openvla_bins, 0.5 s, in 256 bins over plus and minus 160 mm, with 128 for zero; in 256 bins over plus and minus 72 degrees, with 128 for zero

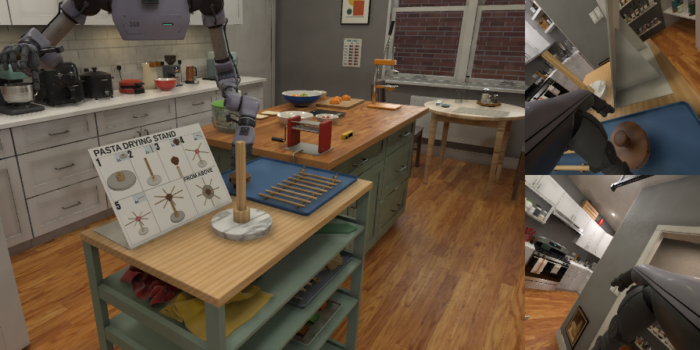R -668 -280 1186, 22 93 -28, 8 -31 -95, 96, tips 15 -12 123, 26 105 124, 5 106 125, -16 106 122, -40 102 103. L -87 -46 1565, 0 94 34, 20 -33 92, 96, tips 15 12 123, 25 -101 126, 5 -106 126, -11 -40 66, -27 -38 59. Base. Camera 592, 0 -94 -34

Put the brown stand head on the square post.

128 128 128 128 128 128 255 128 128 128 128 128 128 128 128 128 128 128 128 128 128 128 128 153 136 128 127 127 255 128 128 128 128 128 128 128 128 128 128 128 128 128 128 128 128 128 128
